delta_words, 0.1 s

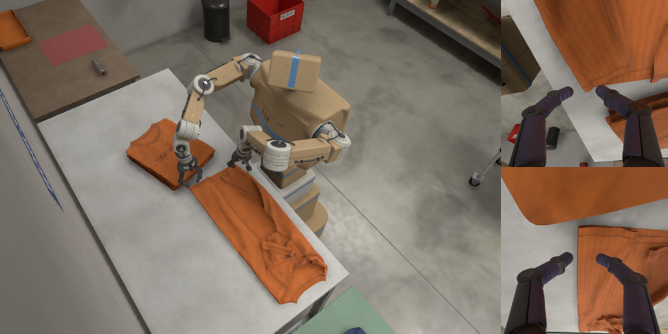R -214 1486 965, 13 98 -17, 80 0 60, 32, tips 0 -25 146, 0 24 147. L -12 1482 1068, -12 97 23, -89 0 -45, 32, tips 0 24 146, 0 -24 147. Base. Camera 1558, 2 82 58, 100 -3 0

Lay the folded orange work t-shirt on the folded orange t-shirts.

R down 1 open 1t500500500i500500500 L left 1 down 1 away 1 open 1t500500500i500499500 B500500500
